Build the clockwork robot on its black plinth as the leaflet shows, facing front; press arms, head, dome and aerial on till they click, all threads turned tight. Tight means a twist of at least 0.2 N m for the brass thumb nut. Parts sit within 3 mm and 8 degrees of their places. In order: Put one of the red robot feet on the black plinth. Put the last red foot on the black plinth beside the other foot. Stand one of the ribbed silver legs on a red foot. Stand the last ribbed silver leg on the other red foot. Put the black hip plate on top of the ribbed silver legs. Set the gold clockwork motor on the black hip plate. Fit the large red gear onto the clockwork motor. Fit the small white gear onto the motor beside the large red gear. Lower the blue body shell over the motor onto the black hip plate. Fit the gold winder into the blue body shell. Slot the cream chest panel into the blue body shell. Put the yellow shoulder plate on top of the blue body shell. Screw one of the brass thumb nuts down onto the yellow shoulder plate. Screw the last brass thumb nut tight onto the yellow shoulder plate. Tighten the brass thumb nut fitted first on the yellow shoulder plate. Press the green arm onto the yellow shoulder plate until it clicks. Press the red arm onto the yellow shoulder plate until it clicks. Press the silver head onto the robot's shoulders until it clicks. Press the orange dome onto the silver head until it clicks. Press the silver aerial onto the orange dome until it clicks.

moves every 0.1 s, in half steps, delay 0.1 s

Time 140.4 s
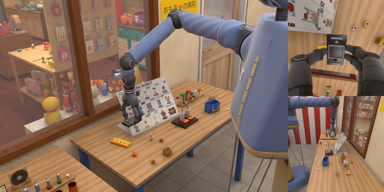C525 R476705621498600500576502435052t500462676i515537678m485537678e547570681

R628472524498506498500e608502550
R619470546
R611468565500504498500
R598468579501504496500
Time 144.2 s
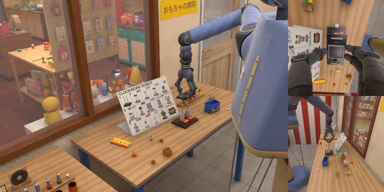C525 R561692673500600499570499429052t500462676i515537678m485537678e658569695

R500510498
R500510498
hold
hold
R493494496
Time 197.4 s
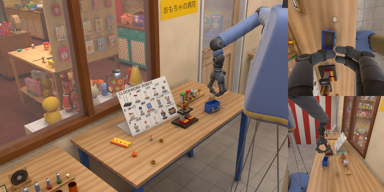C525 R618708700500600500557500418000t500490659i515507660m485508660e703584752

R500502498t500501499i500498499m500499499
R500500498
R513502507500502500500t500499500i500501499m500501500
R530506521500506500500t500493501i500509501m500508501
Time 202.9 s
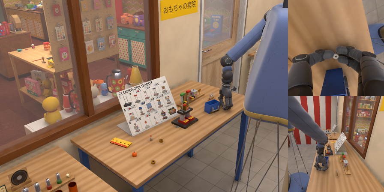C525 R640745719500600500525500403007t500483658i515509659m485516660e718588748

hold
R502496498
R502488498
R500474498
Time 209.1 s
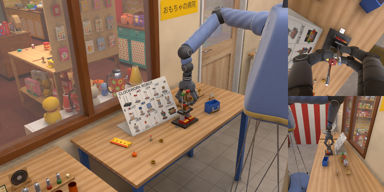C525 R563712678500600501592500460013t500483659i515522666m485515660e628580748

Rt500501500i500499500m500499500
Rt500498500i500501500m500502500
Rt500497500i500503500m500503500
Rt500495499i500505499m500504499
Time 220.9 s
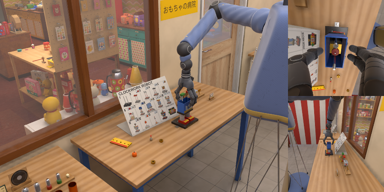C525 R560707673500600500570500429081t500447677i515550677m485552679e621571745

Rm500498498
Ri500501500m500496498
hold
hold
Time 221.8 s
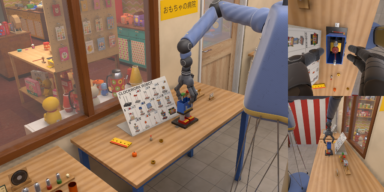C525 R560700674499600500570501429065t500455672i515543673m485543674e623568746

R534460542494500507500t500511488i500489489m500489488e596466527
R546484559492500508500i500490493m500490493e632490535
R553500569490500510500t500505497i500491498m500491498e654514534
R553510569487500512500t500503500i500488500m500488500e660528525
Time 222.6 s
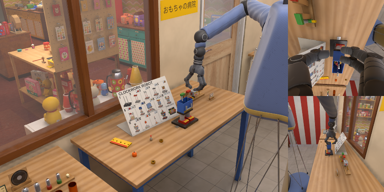C525 R579696699484598485570500429026t500472658i515521660m485521660e677568755

R554526573484500517500t500504500m500498500
R558530582482500519500t500505500
R560534591479502520500t500501500
R558538599476502524500t500501499i500498499m500498499
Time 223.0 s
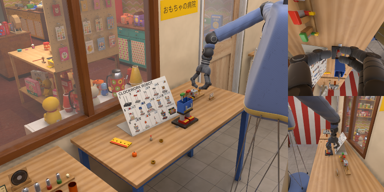C525 R593703719470591470570500428018t500478659i515519660m485519660e716577749

R555538606476500525500t500501500i500499500m500500499
R549538613478500524500t500502499i500499499m500499499
R538536615479502522500t500502500i500501500m500501500
R528536617479502522500m500501501
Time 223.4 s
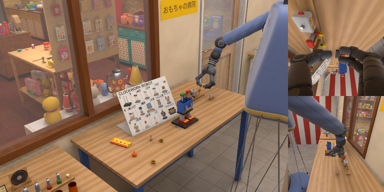C525 R603711744455577455570500428016t500479658i515518659m485518659e726580745

R518536616481500520500t500501501
R510536613484500517500e429512524
R505536601486502515500e423516524
R501534582489502512500
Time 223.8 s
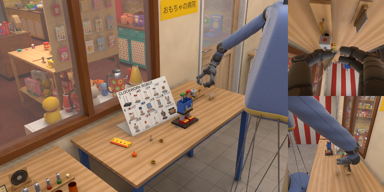C525 R607718770445564446570500429016t500480659i515519660m485519660e712583750

R502536556492502508500
R500536529497502505500
R500530510e486532499
R500514500500502502500
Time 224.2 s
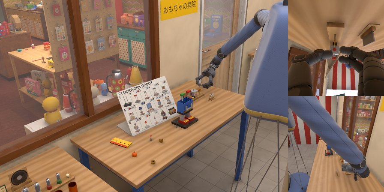C525 R607725779443559443570500429016t500480659i515519660m485519660e703590752

hold
R498500498
hold
hold
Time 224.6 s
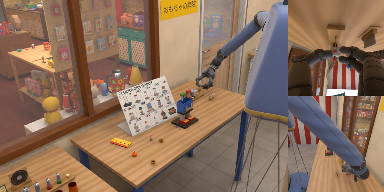C525 R607726779442558443570500429016t500480659i515519660m485519660e703591751

hold
R490518490
R477536485
R475536482502500500500
R486528487
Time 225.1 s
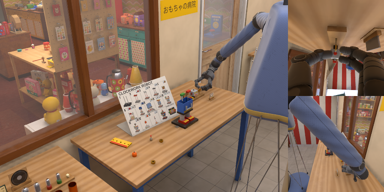C525 R603731777442559443570500429016t500480659i515519660m485519660e698595752

R494514490
hold
hold
hold
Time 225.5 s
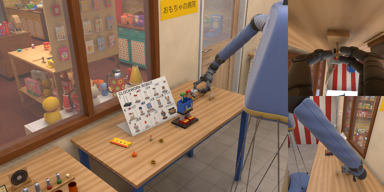C525 R602733776442559444570500429016t500480659i515519660m485519660e698596752

Rt500504500i500496501m500496500
Rt500505500m500495500
Rt500505500i500495500m500495500
Rt500504500i500494500m500495500
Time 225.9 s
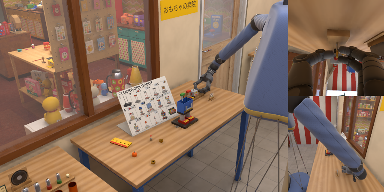C525 R602733776442559444570500429009t500484659i515515661m485515660e698596752

Rt500503500i500495500m500495500
Rt500504500i500495500m500495500
Rt500499499i500499499m500499499
Rt500501498i500498498m500499498
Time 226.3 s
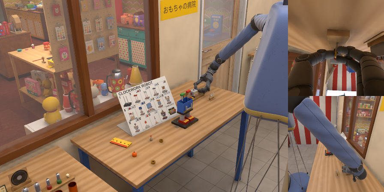C525 R602733776442559444570500429001t500487659i515511661m485510661e698596752

Rt500504497i500496498m500497498
Rt500506497i500496498m500496498
hold
Ri500494497
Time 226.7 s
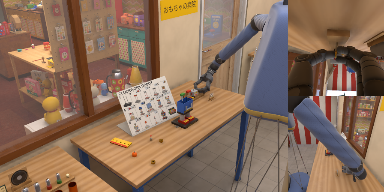C525 R602733776442559444570500429000t500488658i515511660m485510659e698596752

hold
hold
R500472498
R500442498498500498500
R499416494493504492500e535462499
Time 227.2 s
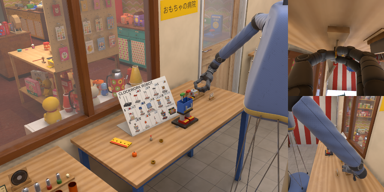C525 R602729776442559444570500428000t500488658i515510660m485510659e699594752

R497402487485506484500e534464495
R488414469471512473500
R477436448459516460500
R470458438455518453500
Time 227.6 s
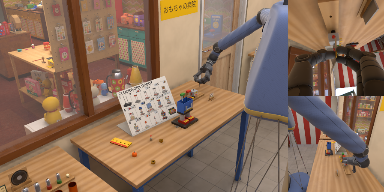C525 R599710769447558438559472424000t500488658i515509660m485510660e706586751

R471470436455518451500
R473478435455518451500
R473482437458518450500
R472486439460516448500
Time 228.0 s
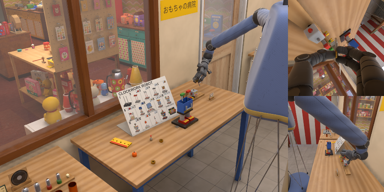C525 R593704756457553427529431433000t500488658i515509660m485510660e699587753

R470488438460514446500
R467492436460514446500e430514509
R463494433463514445500
R459498426465514443500
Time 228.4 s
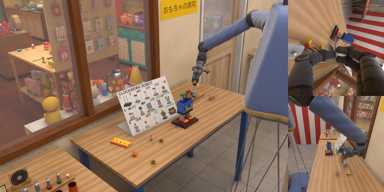C525 R586702743468545417489411456000t500488658i515509660m485510660e686590754

R453506416468512448500
R441514403479506465500
R431520395489502483500
R425524392
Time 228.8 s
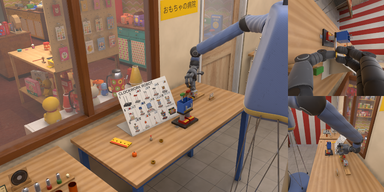C525 R575704725474539411462412472000t500488658i515509660m485510660e678597754

R424530396e473544492
R424534399
R427534404
R438530419
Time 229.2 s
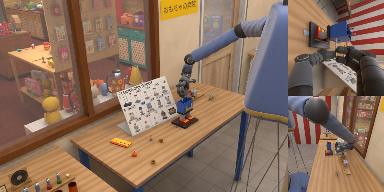C525 R557711703476538411461412473000t500488658i515509660m485510660e670607752

R449524434
R463518453
R476512468
R487504483
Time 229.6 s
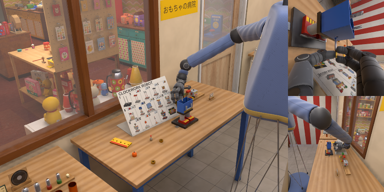C525 R546716689475538411461412474000t500488658i515509660m485510660e662616749

R497502495
R500502498
hold
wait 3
R502502498495498493500
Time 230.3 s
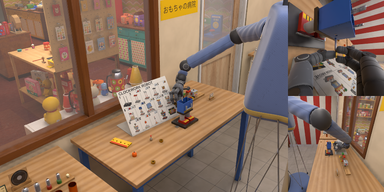C525 R546717689474538411462412473000t500488658i515509660m485510660e662617749

R503504497490494488500
R502504490493488492500
R501500486498484498500
R503500484500484498500
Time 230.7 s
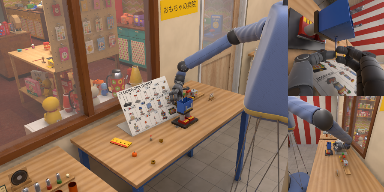C525 R546717688482535408458413475000t500488658i515509660m485510660e653617748

R505500485500486500500
R509500486500492500500
R509498486
R506500491
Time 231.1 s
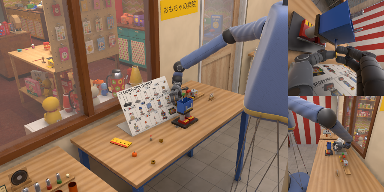C525 R548717686489535407460413472000t500488658i515509660m485510660e649615748

hold
hold
hold
R506500493495500505500e502500500
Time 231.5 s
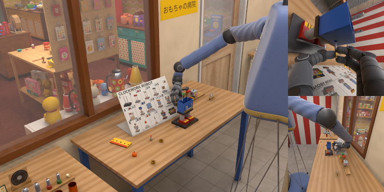C525 R548717685489535407460413472000t500488658i515509660m485510660e649615748

R511500488490500510500
R511502486485500513500
R511504486482500515500
R509504488481500512500
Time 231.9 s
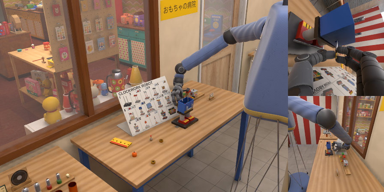C525 R549717683487525404467408480000t500488658i515511660m485509659e651618747

R508506490482502508500
R506504493489502504500
hold
Rt500504499i500492496m500497499
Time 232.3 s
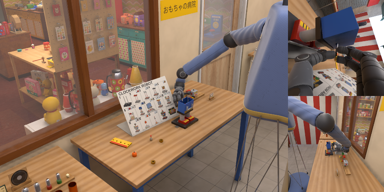C525 R550717682486515402471405490000t500488658i515511660m485509659e651622746

hold
hold
R505502495
R507502495
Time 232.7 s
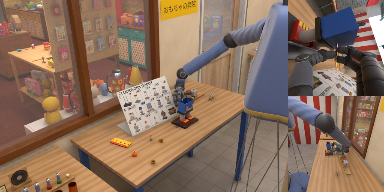C525 R550717682486515402471405490000t500488658i515511660m485509660e651622746

R509502496
R511502494
hold
hold
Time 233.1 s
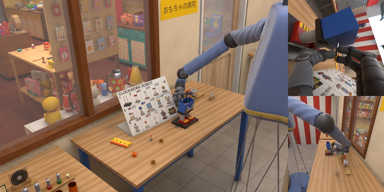C525 R551717682486515402471405490000t500488658i515513661m485508659e652622746

hold
hold
R500500498
hold
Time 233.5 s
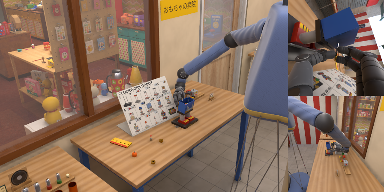C525 R551717682486515402471405490000t500488658i515513661m485508659e652622746

Ri500490494m500498499
R503502497500500500500
R500500498
hold
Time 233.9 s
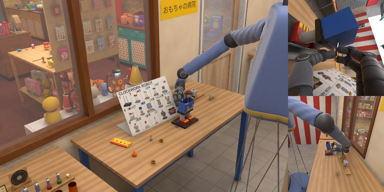C525 R551716682486514402471405490000t500488658i515511660m485509659e651622746

hold
hold
hold
R505502495t500502499i500496498m500499500
R508504493t500499500i500499500m500499500
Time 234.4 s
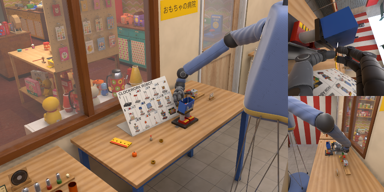C525 R551716682486514402471405490000t500488659i515511660m485509660e652622746

R508504493502500502500t500498500i500501500m500502500
Rt500497500i500502500m500503500
Rt500497500i500504500m500505500
Rt500492500i500508500m500510500
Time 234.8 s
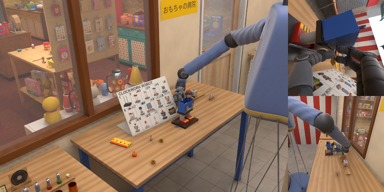C525 R552717682486515402472405490004t500485659i515513661m485511660e652622746

Rm500509500
hold
hold
hold
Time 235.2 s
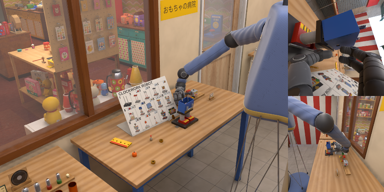C525 R552717682486515402472405490019t500478659i515520661m485519660e652622746

hold
hold
hold
hold
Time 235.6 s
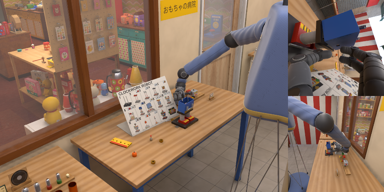C525 R552717682486515402472405490020t500478659i515520661m485520660e652622746

hold
R499498506t500493500i500508499m500508500
R498498518t500485502i500516502m500516503
R497496524t500483509i500523515m500523516
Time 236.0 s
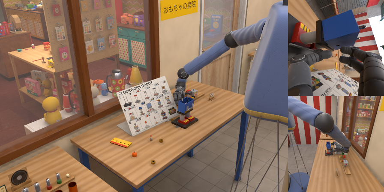C525 R552717683486515402472405490028t500474659i515524660m485524660e652622746

R496492526t500483516i500517515m500517515
R499482522507500504500t500489513
R501470516516498510500i500503504m500503504
R501456506529496519500t500498502m500501502
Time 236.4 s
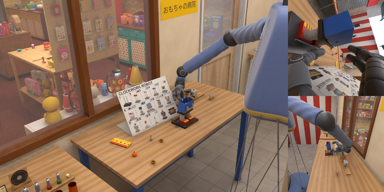C525 R551714689485518403474404486068t500454675i515545675m485545675e652616748

R503450497538494523500
R506450493542490523500
R506452491542488523500
R506458489542488521500
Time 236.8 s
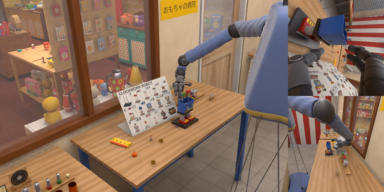C525 R551705689485539409489408462070t500453676i515546677m485546677e659604752

R507460487542486521500
R509462486543482520500
R510464484543482520500e508442508
R511466480543480518500e501450506
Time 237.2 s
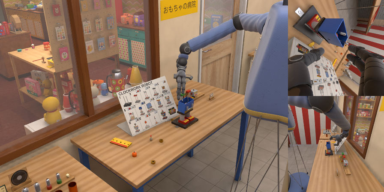C525 R553696687486567427511428432070t500453676i515546677m485545677e666588755

R511468480544478516500e495460503
R513472476542476513500e490466500
R514472474541476511500e478462499
R514474472541476509500
